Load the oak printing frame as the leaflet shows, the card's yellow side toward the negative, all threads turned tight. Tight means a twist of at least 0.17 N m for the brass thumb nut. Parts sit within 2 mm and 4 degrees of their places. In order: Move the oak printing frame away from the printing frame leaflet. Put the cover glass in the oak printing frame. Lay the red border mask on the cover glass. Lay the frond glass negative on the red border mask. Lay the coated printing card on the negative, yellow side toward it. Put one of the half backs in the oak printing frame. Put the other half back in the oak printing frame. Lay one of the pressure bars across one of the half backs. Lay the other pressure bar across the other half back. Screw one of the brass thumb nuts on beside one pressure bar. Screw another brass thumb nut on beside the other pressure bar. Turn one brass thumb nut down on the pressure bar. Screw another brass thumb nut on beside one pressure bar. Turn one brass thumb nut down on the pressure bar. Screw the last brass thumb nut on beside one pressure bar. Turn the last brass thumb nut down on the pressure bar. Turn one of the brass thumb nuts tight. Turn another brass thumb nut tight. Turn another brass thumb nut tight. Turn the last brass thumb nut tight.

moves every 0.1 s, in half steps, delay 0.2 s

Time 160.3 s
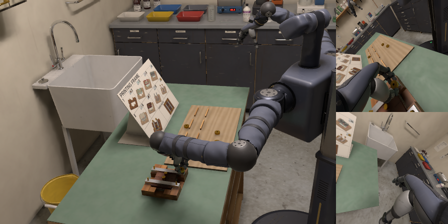C530 R592669707500600500434500576096t515488623i521606624m504606625r487607622l472604602e679660696 L495727532500600501441500420017t516470624i524438625m506440625r490457556l478458551e540668469

L498502499496608501500
L498500499496584499500
L496500499498542499500
hold
L499500498498502501500
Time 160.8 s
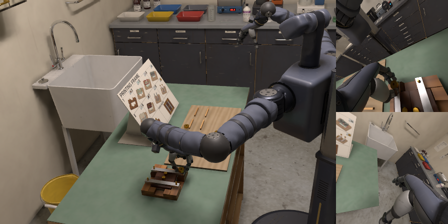C530 R592669707500600500434500576096t515488623i521606624m504606625r487607622l472604602e679660696 L495727532500600501400500501017t516470624i524438625m506439625r490457556l478458551e523668481

hold
Lt499493498i499503499m500504498
Lt501500500i500499500m500501500
Lt500501500i500498500m500499500
Lt500503500i500498500m500498500
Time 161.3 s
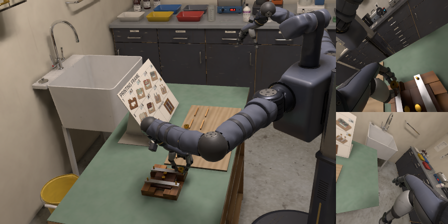C530 R592669707500600500434500576096t515488623i521606624m504606625r487607622l472604602e679660696 L495727532500600501400500506018t515471624i524437625m506438625r490457556l478458551e523668482

Lt500504500i500497500m500497500
Lt500507500i500493500m500491500r500501502l500501501
Lt500505500m500490499r500504504l500500503
Lm500494500r500501505l500501503
Lr500501503l501502506
Li499499500m500501500r500499504
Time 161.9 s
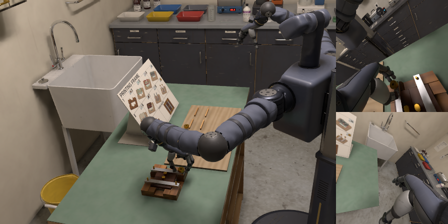C530 R592669707500600500434500576096t515488623i521606624m504606625r487607622l472604602e679660696 L495728532500600500400500506033t515478624i524430625m506429625r490459558l478459552e523668482

L501492504500498500500l500500503
L501476511500494500500r500499503l500500502
L503470532500484500500r500500502
L507478562500468500500
L509488594500452500500r500501501
